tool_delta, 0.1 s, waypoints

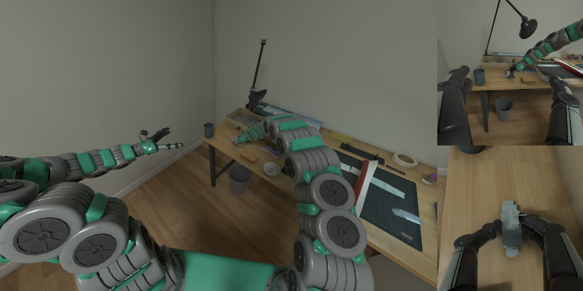R 135 709 822, -34 77 54, 72 -15 68, 25, tips 0 -21 146, 12 19 147, -12 23 148. L -225 457 556, 78 7 62, 62 -4 -78, 126, tips 0 75 145, 12 -74 147, -12 -74 147. Camera 737, 0 68 74, 100 0 0

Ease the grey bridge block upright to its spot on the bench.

R500500500501500499486t500506497i500499498m500494497 L500500500
